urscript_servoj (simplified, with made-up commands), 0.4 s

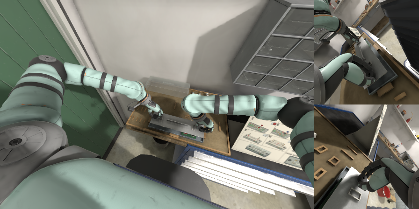R joints 79 31 -93 102 133 -136 -124, 363 -126 1048, 0 0 -100, -11 -99 0, 19, tips 13 22 104, 21 54 106, 5 54 106. L joints 70 65 -92 116 105 -35 -22, 361 133 1050, 0 0 -100, -10 99 0, 20, tips 12 -22 105, 20 -53 106, 6 -55 106. Torso joints 436. Base. Head 18 52. Camera 66 24 1561, 58 19 -79, 31 -95 0
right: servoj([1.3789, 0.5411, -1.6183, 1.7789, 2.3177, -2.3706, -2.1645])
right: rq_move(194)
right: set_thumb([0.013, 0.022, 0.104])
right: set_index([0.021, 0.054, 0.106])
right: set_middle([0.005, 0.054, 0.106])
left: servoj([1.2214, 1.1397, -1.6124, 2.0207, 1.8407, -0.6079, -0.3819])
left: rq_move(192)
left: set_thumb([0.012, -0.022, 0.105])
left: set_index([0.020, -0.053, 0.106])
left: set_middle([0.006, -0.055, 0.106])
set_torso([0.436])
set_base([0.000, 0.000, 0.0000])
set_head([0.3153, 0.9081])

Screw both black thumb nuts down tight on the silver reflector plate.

right: servoj([1.4050, 0.5343, -1.6377, 1.6704, 2.4328, -2.2778, -2.0512])
right: rq_move(248)
right: set_thumb([0.014, 0.033, 0.101])
right: set_index([0.019, 0.047, 0.104])
right: set_middle([0.005, 0.048, 0.103])
left: servoj([1.1845, 1.0868, -1.5301, 1.9178, 2.1370, -0.8229, -0.7545])
left: rq_move(249)
left: set_thumb([0.014, -0.041, 0.099])
left: set_index([0.019, -0.047, 0.103])
left: set_middle([0.005, -0.048, 0.103])
set_base([0.000, 0.000, 0.0001])
set_head([0.3141, 0.9076])
